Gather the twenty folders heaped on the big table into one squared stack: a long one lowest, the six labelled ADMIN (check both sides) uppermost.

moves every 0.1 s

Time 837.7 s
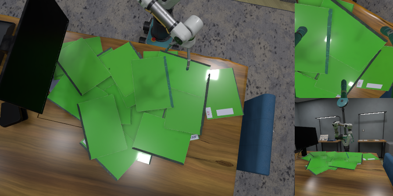C576 R555796391500600500597500475175t500404700i583548700m417548700e482709443

R501501501
R501497502
R502490502499500500500e499495500
R502480503e499489501
R502471503e499484501
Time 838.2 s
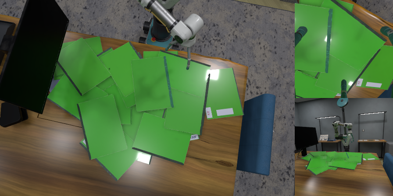C576 R555792391500600499597500475175t500404700i583548700m417548700e482707443

R502468503e500482501
R501470501e501482501
R501473500e502483501
R501477500e502484500
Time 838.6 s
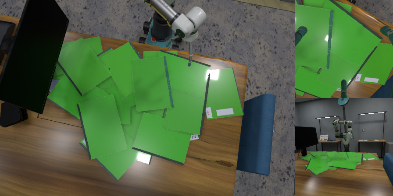C576 R555781392500600499597499475175t500404700i583548700m417548700e482700444

R501477500e501485499
R501479499e501486498
R501483499e500488496
R500492499501500500500e499494494
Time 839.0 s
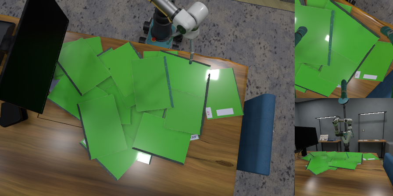C576 R555774391500600499597500475175t500404700i583548700m417548700e482695444

Re499499494
hold
hold
hold
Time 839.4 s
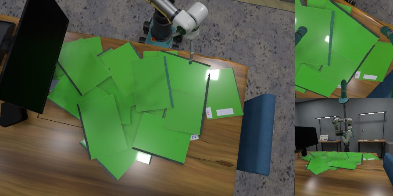C576 R554774391500600500597500475175t500404700i583548700m417548700e481695443

hold
R502500501
R503501501500499500500
R504502500500498498500
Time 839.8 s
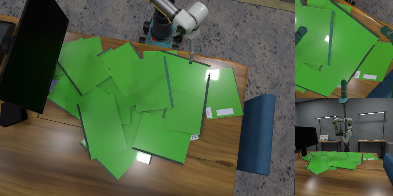C576 R555773391501600500597500475175t500404700i583548700m417548700e481695443

R506504500501495496500
R508505500502493494500
R510507500502491492500
R513507499502489490500e489513491
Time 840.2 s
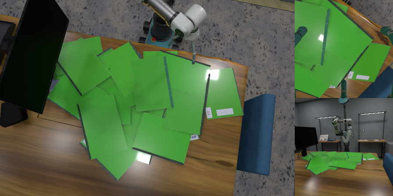C576 R558775391508600503598493483175t500404700i583548700m417548700e479697441

R516508499502487488500e489515490
R518509498502484486500e486518489
R519509497501483483500e484522486
R520509496501482481500e480527485
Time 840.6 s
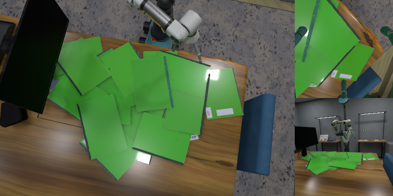C576 R564777390524597508597476501175t500404700i583548700m417548700e475703437

R520508495500481479500e478530485
R521507493498481477500e477533485
R521505490496481475500e476537485
R520504488494482473500e475541485
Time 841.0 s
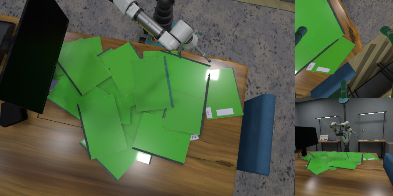C576 R573779388546588514585452523175t500404700i583548700m417548700e468713432

R517503484491483471500e473546486
R514503481489484470500e471549489
R510503477486487470500e471550491
R506504473484489470500e472554493
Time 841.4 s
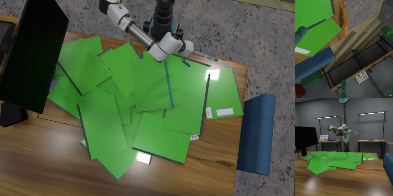C576 R579778381571569514558431544175t500404700i583548700m417548700e458729428

R501505468481493470500e471556496
R494507464479496471500e470560500
R488510460476500472500e471561503
R481513456475504475500e472562507
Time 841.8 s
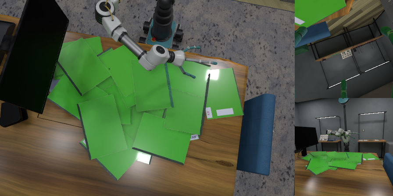C576 R578779368590544504532429563175t500404700i583548700m417548700e449748427

R477515453473508478500e475559510
R475515451472511481500e479555511
R476512450471514485500e484547511
R479508450471517489500e490539510
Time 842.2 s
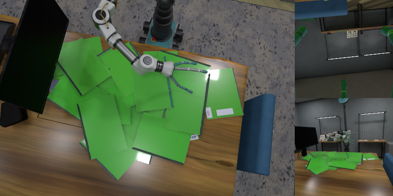C576 R570781349596521482527446580175t500404700i583548700m417548700e441767430

R483501450471519494500e495529507
R488496450472521498500e501520503
R493493451474521503500e506511499
R497494453476521508500e511503495
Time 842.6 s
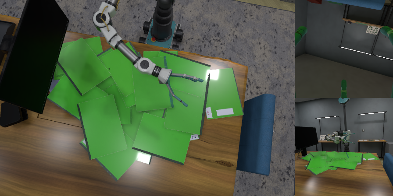C576 R565779330589509456545472585175t500404700i583548700m417548700e441775432

R500496457479521513500e514497493
R502500461482520518500e517493491
R502506466486518523500e518489490
R499511469488516526500e519489490
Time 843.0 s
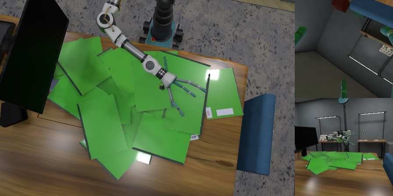C576 R564779315575515436565501576175t500404700i583548700m417548700e446773429

R494516474491514529500e517488491
R489521478493512532500e517489492
R483525482495510534500e515490493
R477527485498507535500e514492494
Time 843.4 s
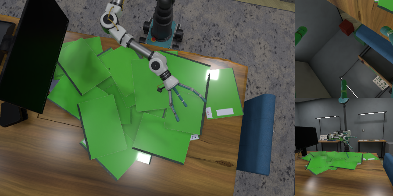C576 R558788307557533425569531566175t500404700i583548700m417548700e452771426

R471527489500505536500e512493495
R467527492502503535500e511495495
R466527496504501534500e510496496
R464526499506499532500e509497497
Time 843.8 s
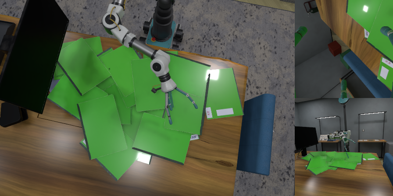C576 R545798304537553424553555565175t500404700i583548700m417548700e455770425

R464525503507497531500e508498497
R465523507508495529500e507499498
R468522510509494526500e507500498
R470521511510493524500e507500498
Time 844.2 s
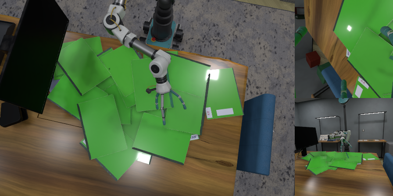C576 R532807306521570431530562572175t500404700i583548700m417548700e457770424

R473519513511492521500e507500498
R476518514511492519500e507500498
R478515515510492517500e506499498
R481513515510492515500e506498498
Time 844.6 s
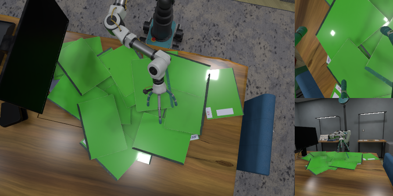C576 R523813311511581442509557581175t500404700i583548700m417548700e458770424

R485510514509492512500e505499498
R488509513508493510500e505499498
R490508511507494508500e504500499
R493506510506495506500e504499499
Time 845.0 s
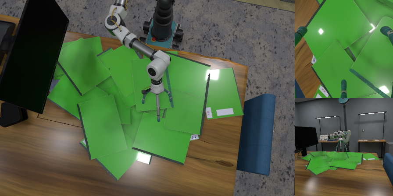C576 R518817315506587450496550587175t500404700i583548700m417548700e459771424

R495504507504497504500e504499499
R498502505502498503500
R500501503501499502500
R501501502
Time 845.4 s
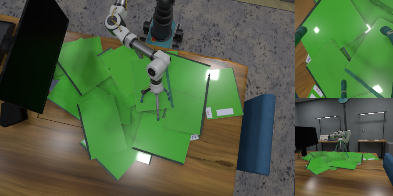C576 R517817317504588453492547588175t500404700i583548700m417548700e459771424

hold
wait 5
R502500502
hold
hold
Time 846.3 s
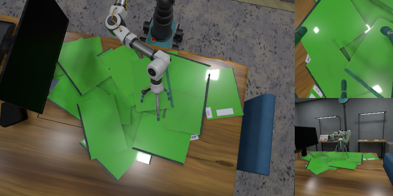C576 R517817317504588453492547588175t500404700i583548700m417548700e459771424

R501501501
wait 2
R500506511t500505500i495497500m505497500
R498513523t500511500i490495500m510495500
R495523539t500512500i490494500m510494500
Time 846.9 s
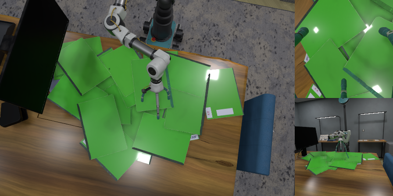C576 R517819320504588453492547588167t500409700i578545700m422545700e457772425

R493529550t500511500i491495500m509495500
R493534558t500511500i491494500m509494500
R493535560t500511500i491494500m509494500
R495534554t500506500i497498500m503498500
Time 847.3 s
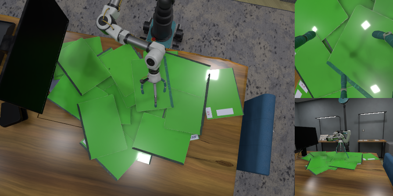C576 R514829338504588452492548588138t500425700i566537700m434537700e443782432

R496532543t500509501i488494501m512494501
R498528527t500501500i499500500m501500500
R500524514t500502499i497499499m503499499
R501516505t500511500i488493500m512493500
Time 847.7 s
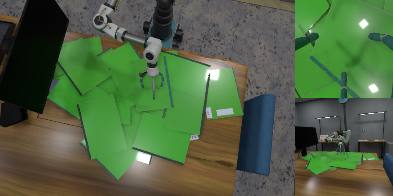C576 R512839349504588453492547588127t500430700i561535700m439535700e437789438

Rt500501500i500500499m500500499
Ri502501500m498501500
hold
hold
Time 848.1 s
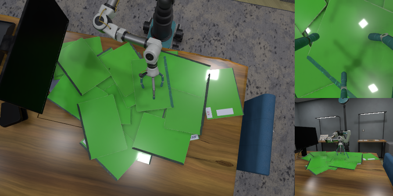C576 R512841349504588453492547588125t500431700i559535700m441535700e437790438

hold
R501501501
R501503500500500501500
R501504500
R501505500
R501505501
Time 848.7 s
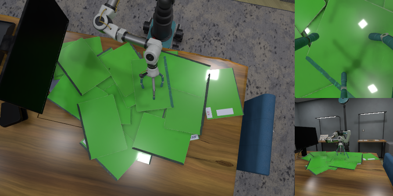C576 R512842349504588453492547588125t500431700i559535700m441535700e438790438

R501505501
R501505501
R500505501
R500505501
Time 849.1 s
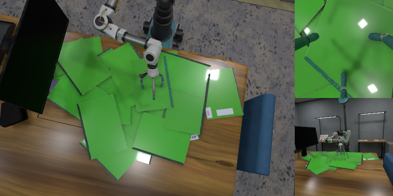C576 R512843349504588453492547588125t500431700i559535700m440534700e438791438

R501506501
R501500500
R501500500m500502500
hold
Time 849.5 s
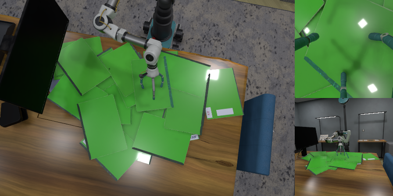C576 R512843349504588453492547588125t500431700i560534700m440534699e438791438

hold
Rm500502500
hold
R501500501
R501493500m499502500
R501486497
R503484485
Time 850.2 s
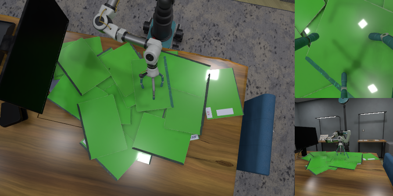C576 R512841349504588453492547588126t500431700i560534700m440536700e438790438

R505488470m500499500
R507494456
R508497447
R509500444
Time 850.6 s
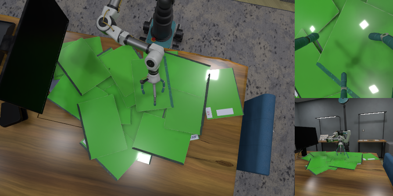C576 R514838336503589454492546588126t500431700i560534700m439535699e446786432

R509500442
R509501442
R508502445
R506506456499499500500
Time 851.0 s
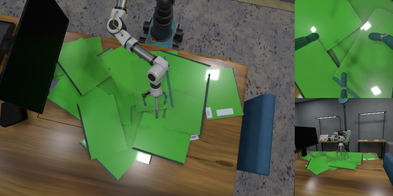C576 R517839316504589454492546588126t500431700i560534700m439535699e462781425

R504511468
R502515482499498501500
R502515492499497502500
R501512499
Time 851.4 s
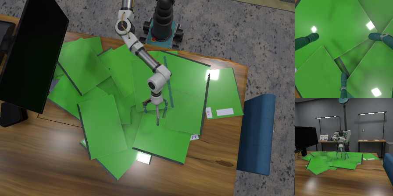C576 R518843308504589454490546588126t500431700i560534700m439535699e472780423

R501506502
R500502507499500500500
R498501512
R494501518500503499500
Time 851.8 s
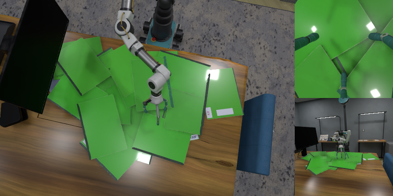C576 R518844309504588453488547588126t500431700i560534700m439535699e470781424

R490501523500505499500
R487501530500507500500
R485501535500508501500
R484500538500509502500
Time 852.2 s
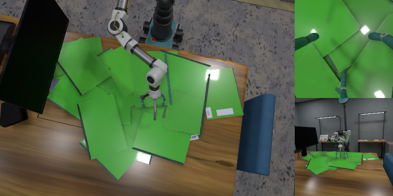C576 R513844318501588453495547588125t500431700i560534700m439534699e459785427

R485501539500509501500m501501500
R485501540500509500500
R486502540501509499500
R487502541501509500500m501502500
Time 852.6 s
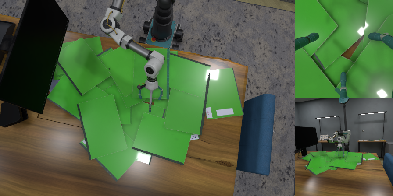C576 R507844331496588453504548588125t500431700i560534700m440533699e448789432

R489501541501509500500
R490501541500509501500m500503500
R490501541500510500500
R491502541500509500500
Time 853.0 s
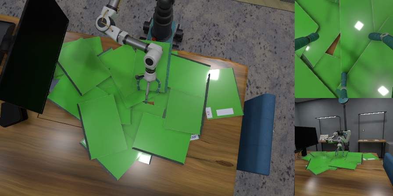C576 R503844345491588453514548587125t500431700i560534700m440535700e440792438

R493501539501509499500
R495497530501507500500
R499491519500504500500
R508482514497500501500
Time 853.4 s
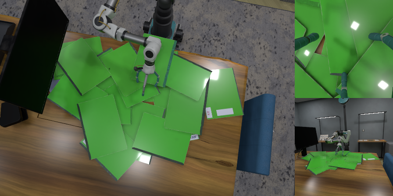C576 R500843356488588454522547585126t500431700i560534700m440536700e436794441

R519476516493496501500m500499500
R538482523486490503500
R555494530479485504500
R567504535475481503500m500499500
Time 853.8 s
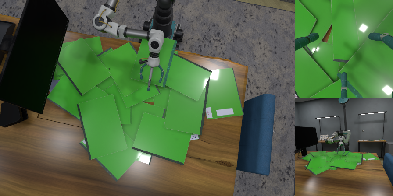C576 R510837361490581442513559580126t500431700i560534700m440535700e436795441

R571508537473479502500
R569509536472479500500
R566510534474480499500
R555508528478483498500
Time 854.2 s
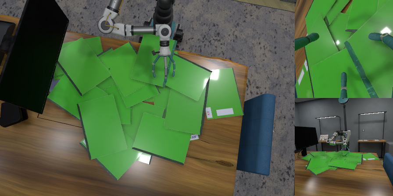C576 R534838372506559419495581558125t500431700i560534700m440535699e442805444

R542506522483487498500
R525503513490492498500
hold
R504501502
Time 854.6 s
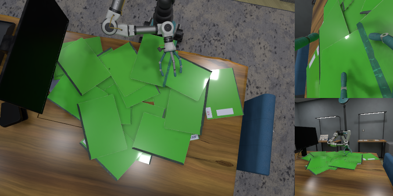C576 R546838377516546413491589545125t500431700i560534700m440535699e444810446

hold
hold
hold
B498500498
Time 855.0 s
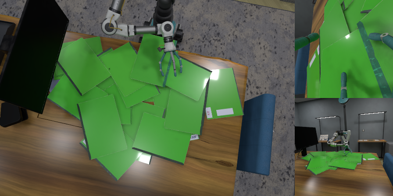C576 R546839377517546413491589545125t500431700i560534700m440535699e444810446

B490501493
B479501486
B469502478
B460503471
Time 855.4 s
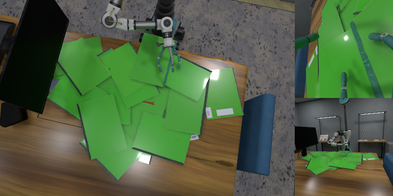C576 R542838386512546412494589545125t500431700i560534700m440535699e444810457

B451505465
B444505461
B439506457
B436506454
